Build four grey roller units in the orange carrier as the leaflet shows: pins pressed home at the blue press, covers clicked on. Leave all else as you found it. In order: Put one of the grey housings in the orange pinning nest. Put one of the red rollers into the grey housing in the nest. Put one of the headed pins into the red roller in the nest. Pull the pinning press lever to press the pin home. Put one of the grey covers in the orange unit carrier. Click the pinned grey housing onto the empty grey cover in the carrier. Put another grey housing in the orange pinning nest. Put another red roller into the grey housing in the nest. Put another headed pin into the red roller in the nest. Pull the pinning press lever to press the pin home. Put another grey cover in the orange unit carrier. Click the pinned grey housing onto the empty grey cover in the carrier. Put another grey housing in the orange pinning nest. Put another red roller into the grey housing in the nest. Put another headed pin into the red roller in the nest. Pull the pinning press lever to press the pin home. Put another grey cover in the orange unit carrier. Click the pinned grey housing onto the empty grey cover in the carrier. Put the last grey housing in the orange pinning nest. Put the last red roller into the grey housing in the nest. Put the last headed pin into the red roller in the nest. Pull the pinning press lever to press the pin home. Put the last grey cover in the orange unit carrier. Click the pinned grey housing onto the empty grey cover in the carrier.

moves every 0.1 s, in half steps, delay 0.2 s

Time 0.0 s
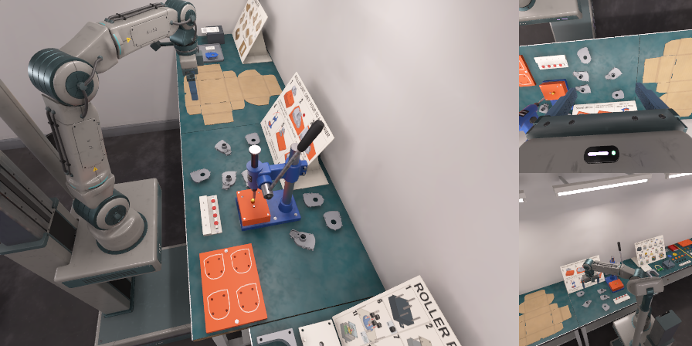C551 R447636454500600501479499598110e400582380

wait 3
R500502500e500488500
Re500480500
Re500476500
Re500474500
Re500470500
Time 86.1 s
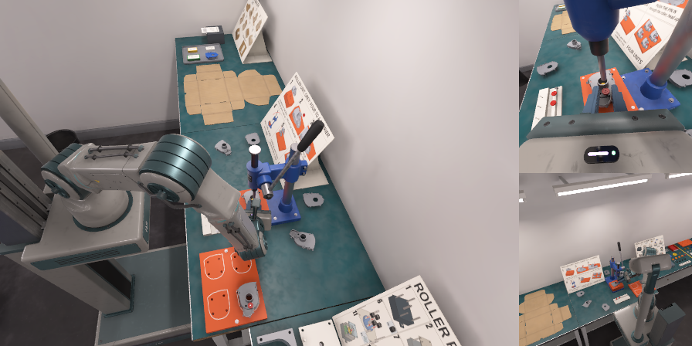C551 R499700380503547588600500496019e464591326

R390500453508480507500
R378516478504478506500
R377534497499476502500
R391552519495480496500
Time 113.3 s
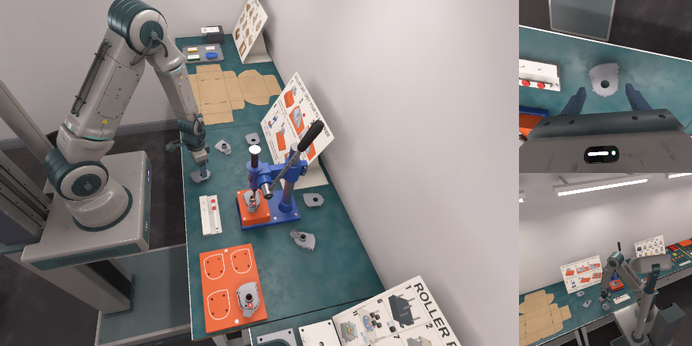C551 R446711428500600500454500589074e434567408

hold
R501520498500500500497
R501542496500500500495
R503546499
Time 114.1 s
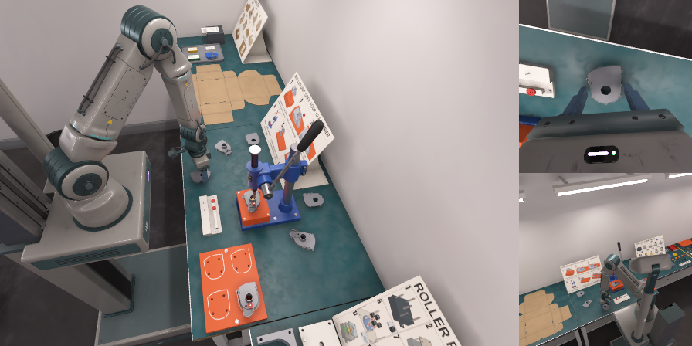C551 R447719427500600500454500589069e438574413

R501500498500500500460
R500500500500500500460
R500500500500500500490
R500500500500500500490
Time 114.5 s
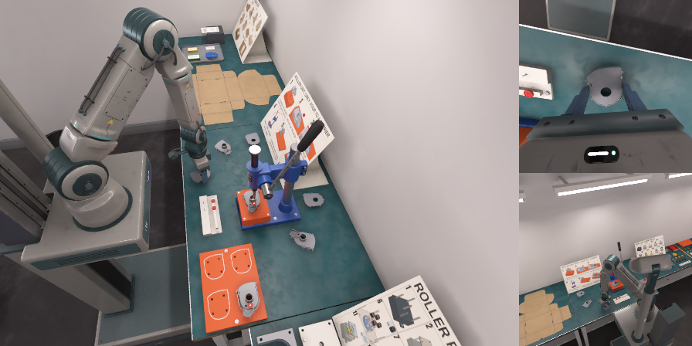C551 R446720427500600500454500589063e438575414

R500500500500500500490
hold
hold
hold
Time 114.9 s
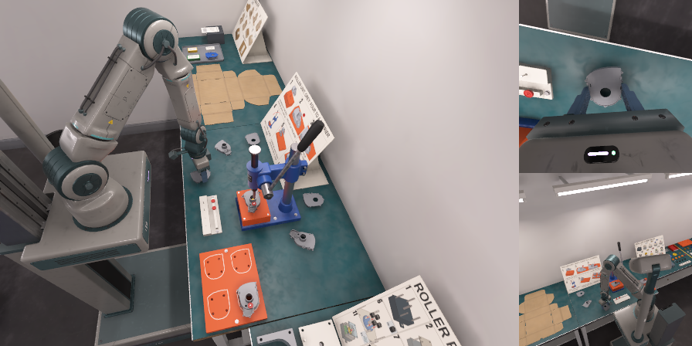C551 R446720427500600500454500589057e438575414

hold
hold
hold
hold
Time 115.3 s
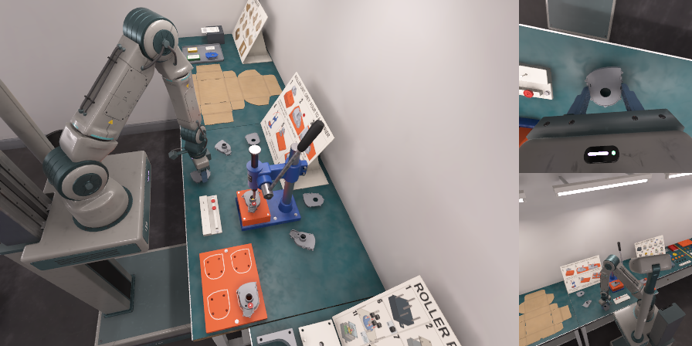C551 R446720427500600500454500589057e438575414

hold
hold
R501472498
R503444491500504500500
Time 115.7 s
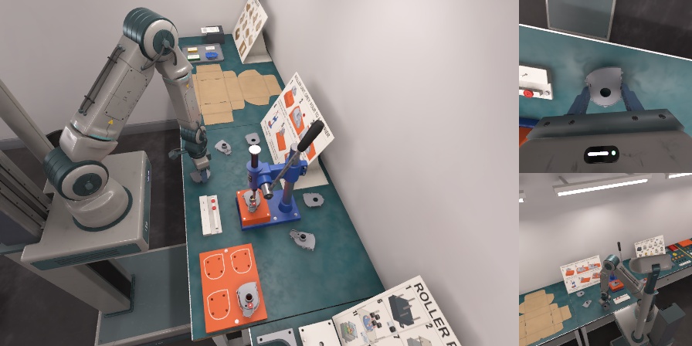C551 R446720427500600500454500589057e438575414

R511434464500514500500
R522438434501524503500
R532444407500534504500
R537450390500540504500
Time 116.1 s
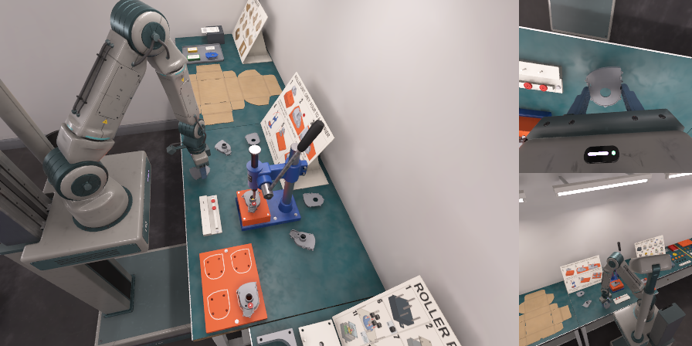C551 R447712426500600500456500590057e435567406

R534460385499544502500
R533466382499546502500
R532472380499548504500
R531478375497548503500
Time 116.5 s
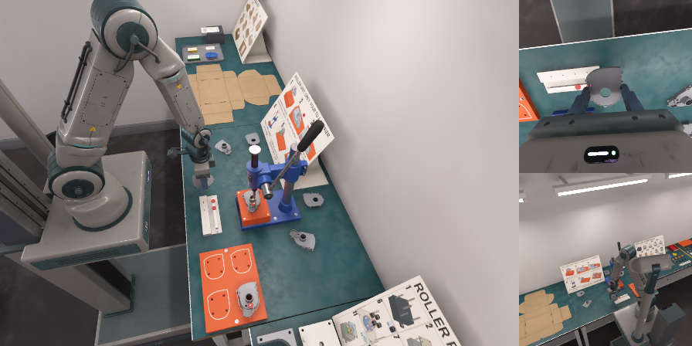C551 R454700405498600501481498598057e437557383

R529484374497548501500
R527488376497548501500
R528490374497550501500
R526494371496550500500
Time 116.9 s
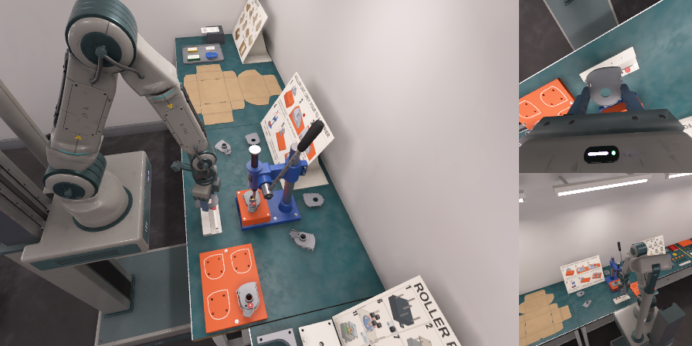C551 R462695375497600501521499598057e435553365

R526496373496550499500
R525500375496552499500e504510437
R524504372497554501500e510516438
R522510372497554501500e517522442
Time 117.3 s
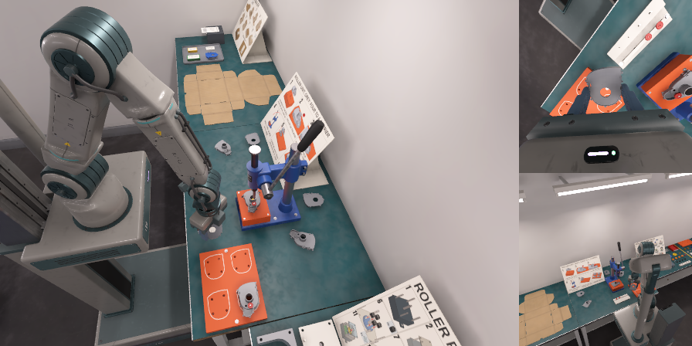C551 R468693348497600501556501583057e435553351

R521522375498558499500
R516534382496560499500
R512550398498556499500
R508558420498546499500
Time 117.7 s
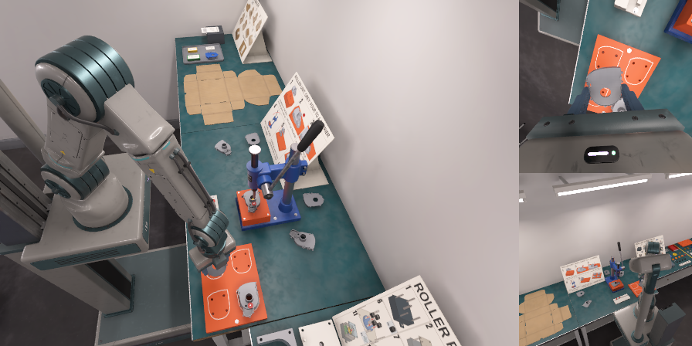C551 R473695320497600501585502553057e439558337

R504558455498528499500
R502548484499510497500
R500528500
hold
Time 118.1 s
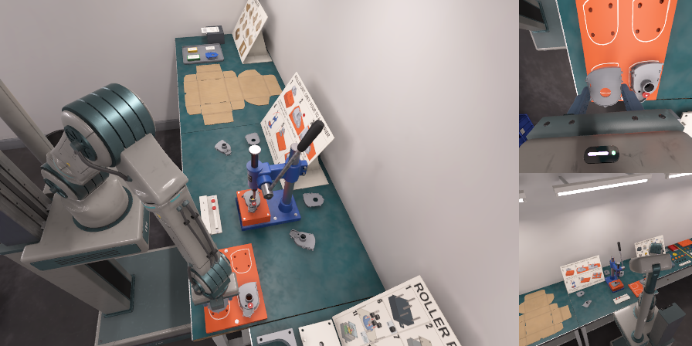C551 R475707303497600501598502522057e447569326

hold
hold
hold
hold
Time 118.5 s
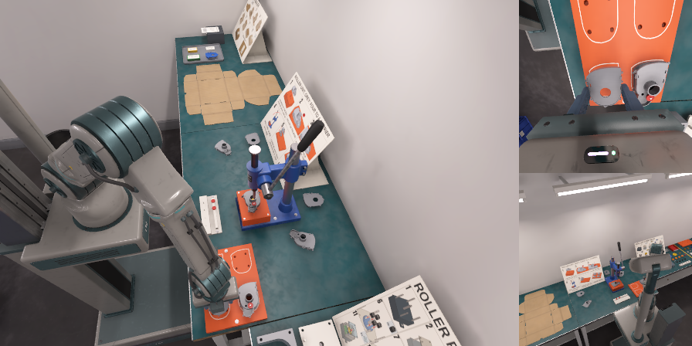C551 R475710302498600501598501522057e448571324

hold
hold
hold
hold
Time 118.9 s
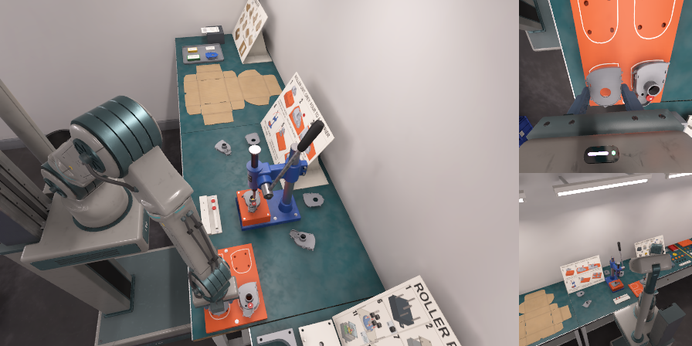C551 R475710303498600501598501522057e448571324

hold
hold
hold
R500520500
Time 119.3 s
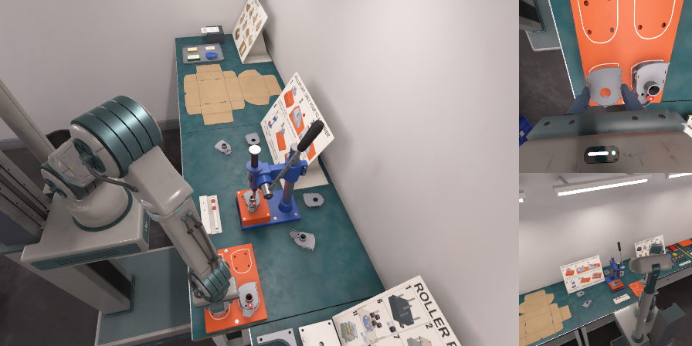C551 R475710303498600501598501522057e448571324

R498540499498500499500
R499540497
R501526498
R500512500
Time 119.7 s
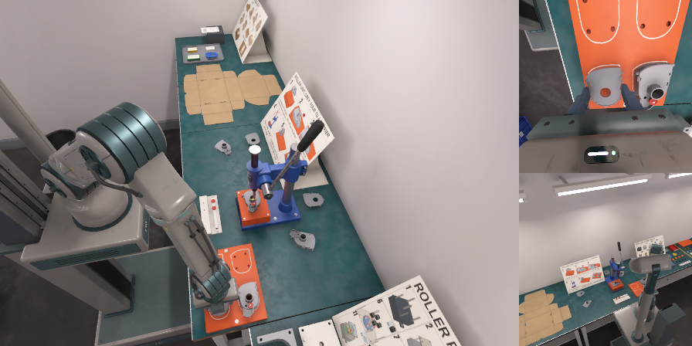C551 R474715303498600501598501522057e450574323

hold
hold
R500502500499500502511
hold
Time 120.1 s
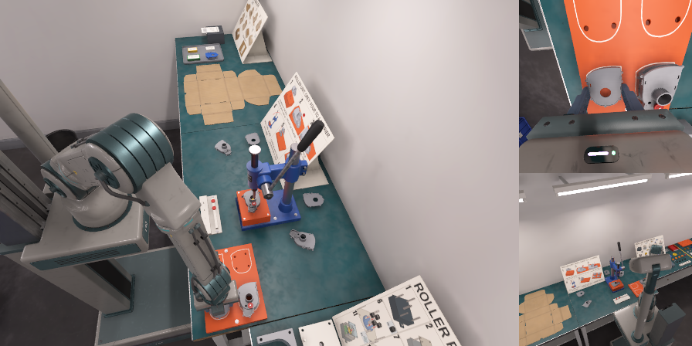C551 R474718302499600500598501522057e452577322

R500500500
hold
hold
hold
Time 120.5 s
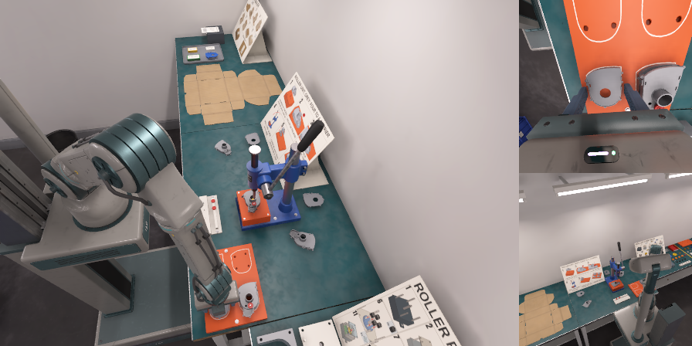C551 R475718302498600500598502522068e452577322

hold
hold
hold
hold
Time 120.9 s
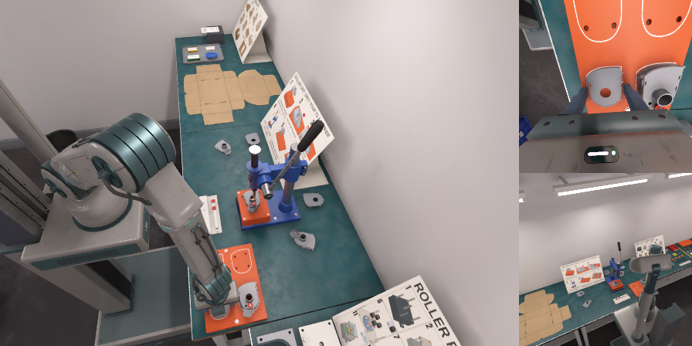C551 R474718302498600500598502522068e452577322

hold
hold
hold
hold
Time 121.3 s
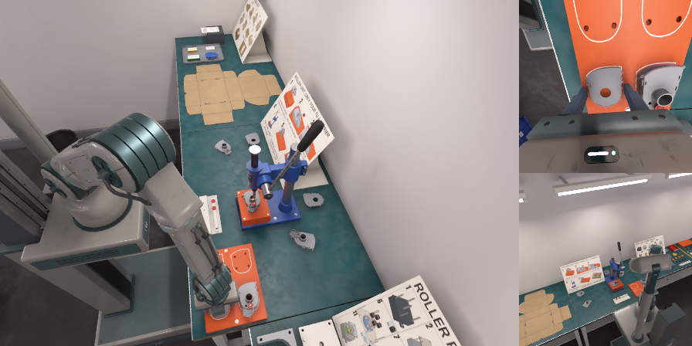C551 R474718302498600500598502522068e452577322

hold
hold
hold
hold
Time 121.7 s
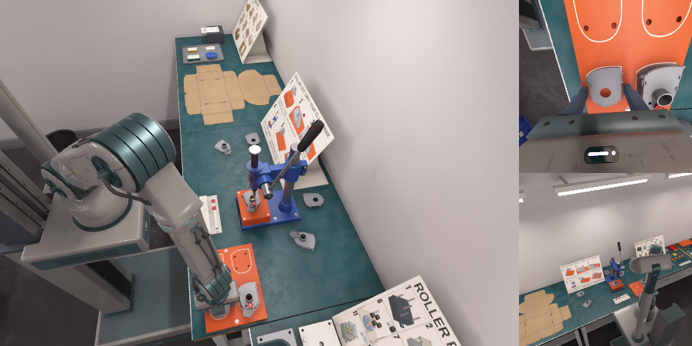C551 R474718302498600500598502522068e452577322

hold
hold
hold
hold
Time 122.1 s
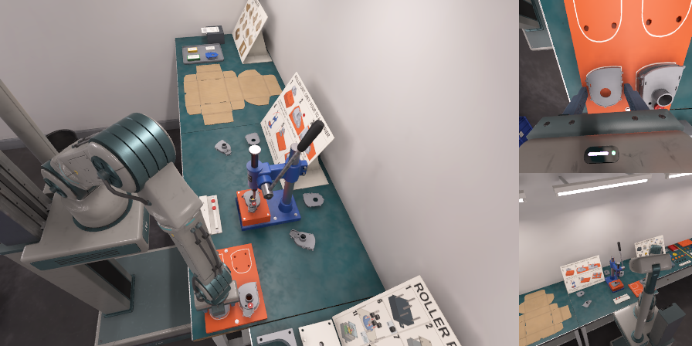C551 R474718302498600500598502522068e452577322

hold
R500496500
R500472500
R500442504500500500495
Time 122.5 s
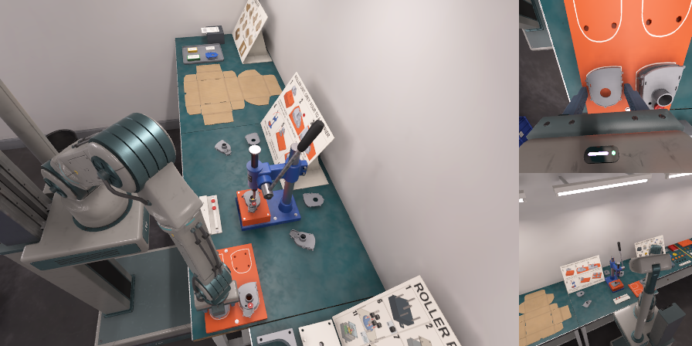C551 R474718302498600500598502522068e452577322

R500418523503500503500
R498406546506500507491
R498406570509500510500
R497414588508498512495
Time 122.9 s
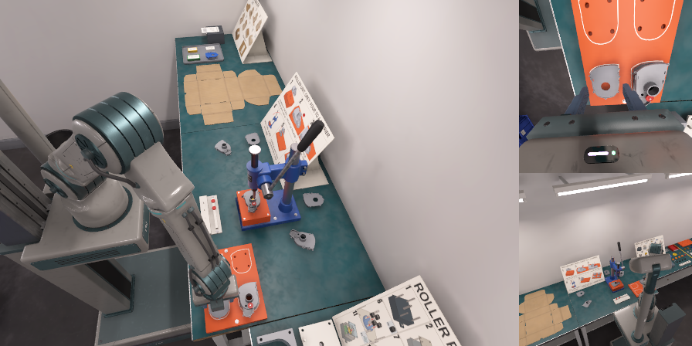C551 R474707304497600501598502522063e447569328

R494430602503498510500
R491444612494500504496e454456577
R487458617490500498500
R486468619487498495497
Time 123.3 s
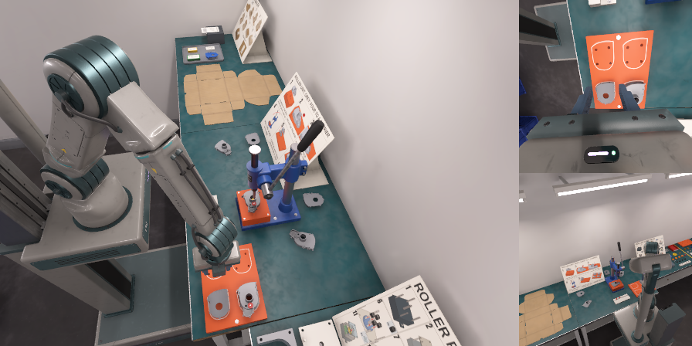C551 R474689322491599505597508523049e438557343

R484476618483498494500
R486480619479500492500
R486486619477500492500
R492490621476500489495
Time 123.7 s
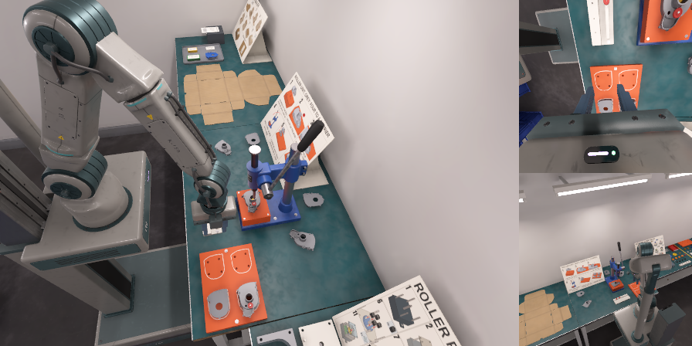C551 R471681348494600495597507523042e427549361

R503496618474500488500
R517504615470500489500
R542518605464500489500
R565532590462500488500
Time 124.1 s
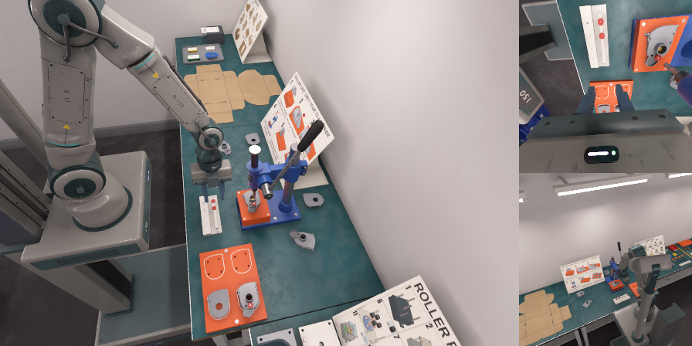C551 R469679374501597477598504522037e421548379

R586546566462500488500
R598552541462500488500e559604611
R589550520467500490500
R571544503477500494500
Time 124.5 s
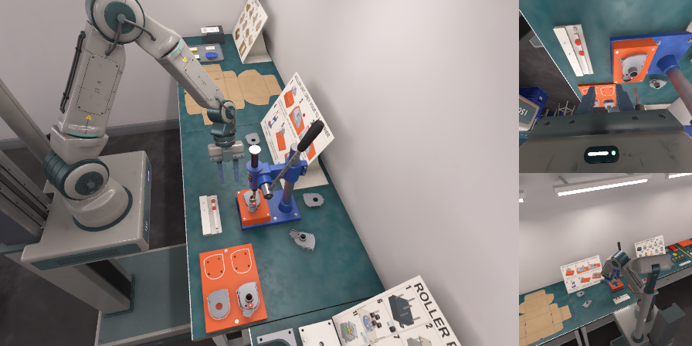C551 R479684392508589455598502521037e428562407

R545534482487498495500
R522524470
R506512477500500500500
hold
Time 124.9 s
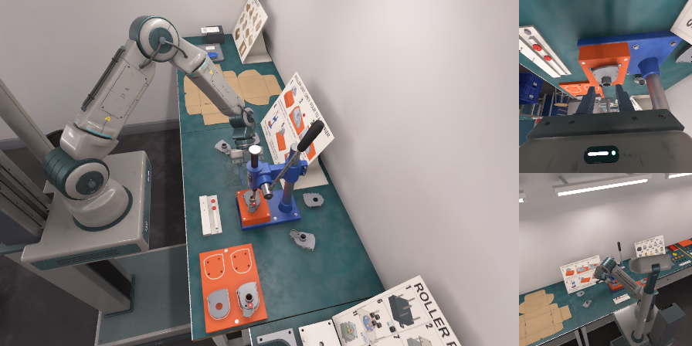C551 R496694396513576437598500521037e437580420

R501500498
hold
hold
hold
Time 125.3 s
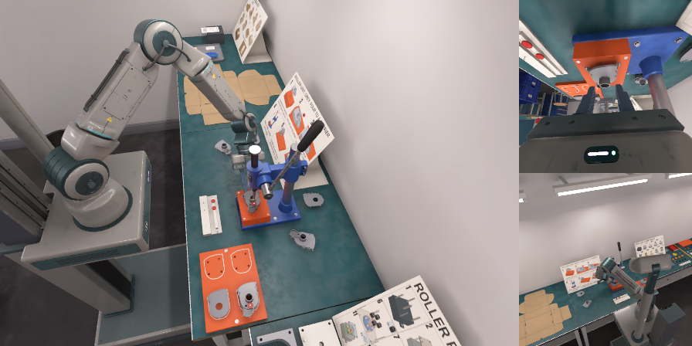C551 R498696392513576436598500521037e439581420

R499502497500500500497
R502514484
R505526470500498500500
R506528466
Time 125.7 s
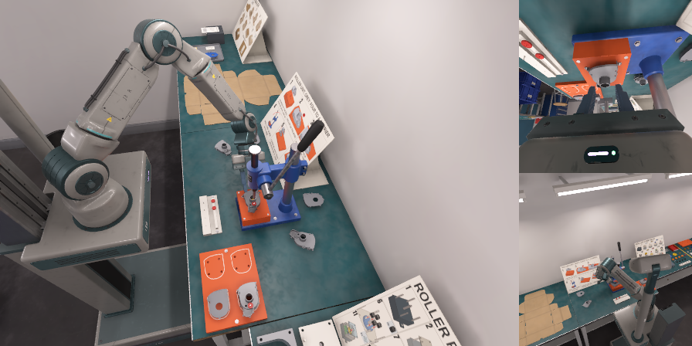C551 R498696392514576436598500521034e439581420

R505524470
R502514482
R502504494500500500497
hold
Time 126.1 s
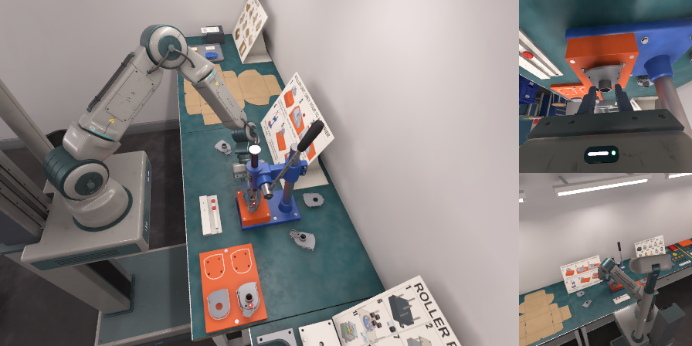C551 R499702385514576436598500522034e442584420

R499500502500500500469
hold
R500500500
hold
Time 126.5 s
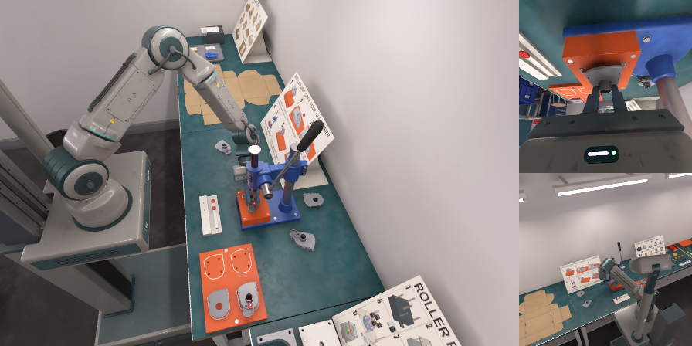C551 R499702385514575436598500521022e442585420

hold
hold
hold
hold
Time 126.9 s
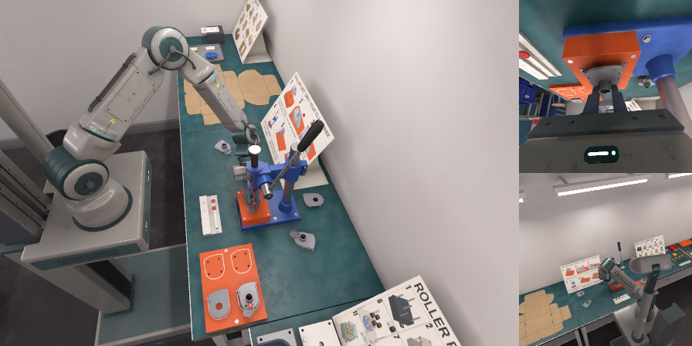C551 R499702385514575436598500521021e442585420

hold
hold
hold
R500482500
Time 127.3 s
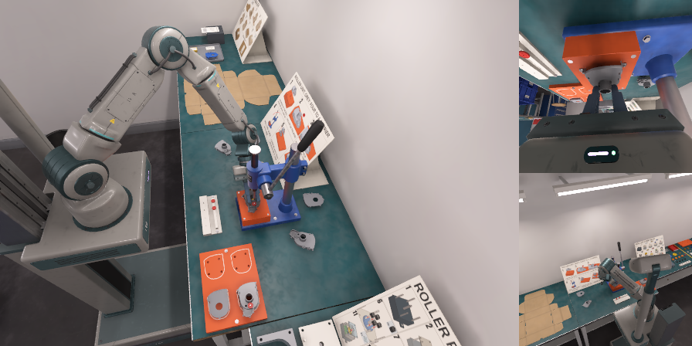C551 R499702385514575436598500521021e442585420

R497466503
R483468517
R465482530
R440484529
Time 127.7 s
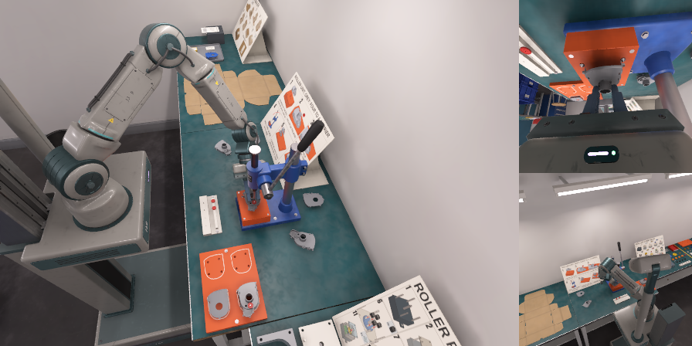C551 R499699385514576436598500522021e441582419

R416480514
R402472489e444448490
R401468463501502503500e448442474
R423470431502502505500
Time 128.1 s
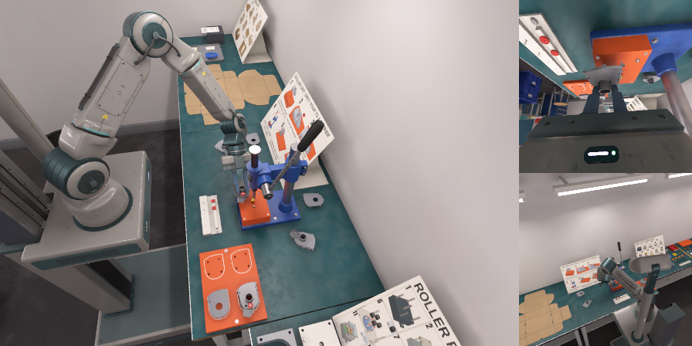C551 R489695390514576436598500522021e431576421

R449472402505502504500
R478478385507502505500
R500484380507502505500
R513488379507502505500
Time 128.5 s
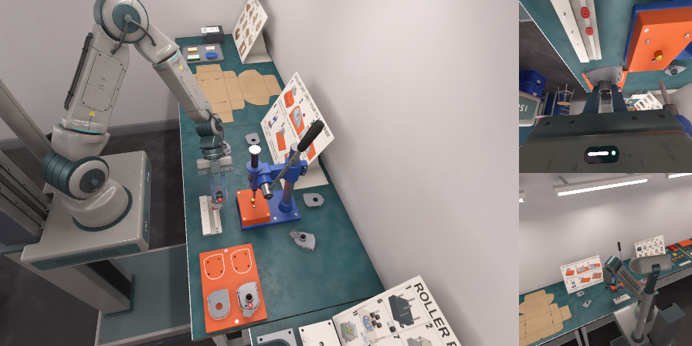C551 R471689379513577437598501521021e423565414

R519490379506500502500
R522494378506500502500e546496445
R520500377e552506447
R518510377e558522464
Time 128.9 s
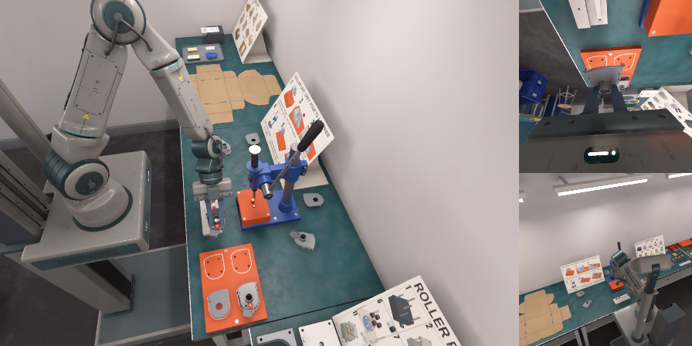C551 R472685350510581442598503520021e429560402

R513518379e568544489
R506532387495500496500e583582531
R500544396491500495500e593628566
R496552407488500493500e594664575
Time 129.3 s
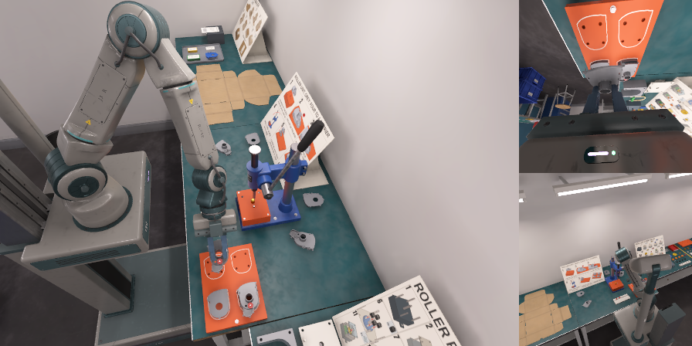C551 R475687326509582443598504520021e442565393

R495556415488498493500
R498554442489498494500
R501548475
R501530496
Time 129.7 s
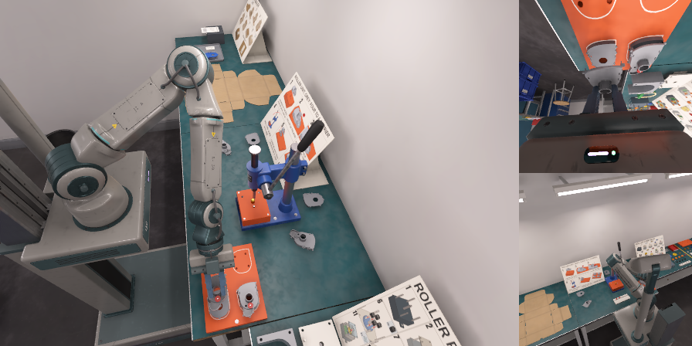C551 R475698302512577437598501520021e462595405

hold
hold
hold
hold
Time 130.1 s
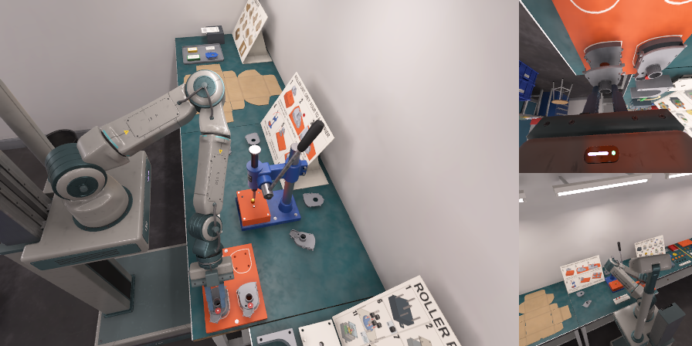C551 R475705299513575436598501520021e466608407

hold
hold
hold
hold
